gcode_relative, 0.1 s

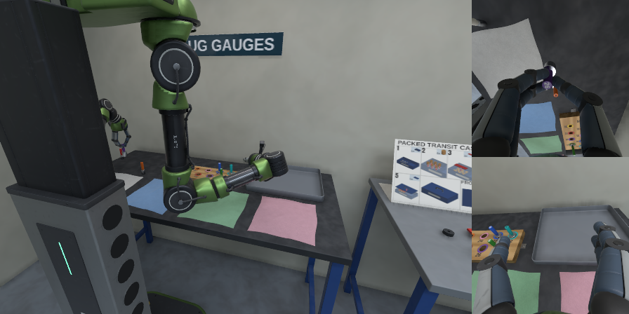R 457 -398 180, 93 7 -37, 8 -100 0, 126, tips 0 -75 146, 12 74 147, -12 74 147. L 497 410 162, 0 0 -100, 96 -27 0, 4, tips 0 10 144, 12 -10 146, -12 -11 146. Base. Camera -465 -545 577, 89 26 -38, 28 -96 1

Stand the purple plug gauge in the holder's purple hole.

T2 G91 G1 X1.5 Y-21.5 Z0.1 A-0.1 B0.0 C-2.6 S0.0
